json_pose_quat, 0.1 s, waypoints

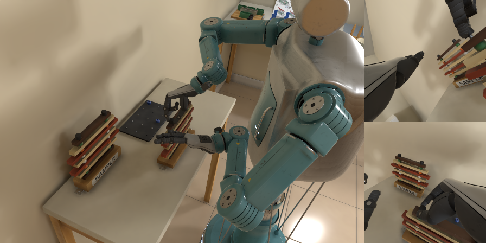R 431 23 203, 12 49 -86, 97 -26 -1, 4, tips 15 33 124, 16 59 125, 7 45 63. L 407 159 161, 69 23 -68, -63 -26 -73, 30, tips 55 -104 75, 27 -143 97, 4 -153 102. Camera 353 841 892, 4 -76 -65, -99 -10 6
{"right": {"position": [0.431, 0.023, 0.203], "rotation": [0.161, -0.766, -0.588, -0.205], "gripper": 0.004, "thumb": [0.015, 0.033, 0.124], "index": [0.016, 0.059, 0.125], "middle": [0.007, 0.045, 0.063]}, "left": {"position": [0.407, 0.159, 0.161], "rotation": [0.317, -0.756, 0.519, -0.242], "gripper": 0.030, "thumb": [0.055, -0.104, 0.075], "index": [0.027, -0.143, 0.097], "middle": [0.004, -0.153, 0.102]}}

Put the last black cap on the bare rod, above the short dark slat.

{"right": {"position": [0.431, 0.023, 0.202], "rotation": [0.159, -0.763, -0.591, -0.206], "gripper": 0.000, "thumb": [0.017, 0.050, 0.118], "index": [0.019, 0.042, 0.118]}, "left": {"rotation": [0.315, -0.756, 0.521, -0.242], "thumb": [0.057, -0.104, 0.075], "middle": [0.004, -0.154, 0.102]}}
